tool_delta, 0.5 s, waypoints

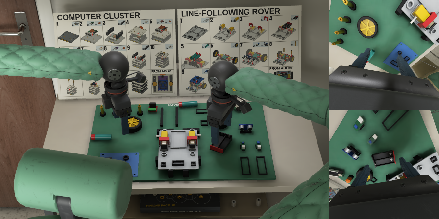R 124 1123 1252, 0 100 0, -49 0 -87, 84. L -182 1092 1272, 0 100 0, 37 -1 -93, 75. Camera 1190, -3 64 77, 100 4 0

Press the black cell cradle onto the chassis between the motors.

R500500500500500500500 L454462512500500399500
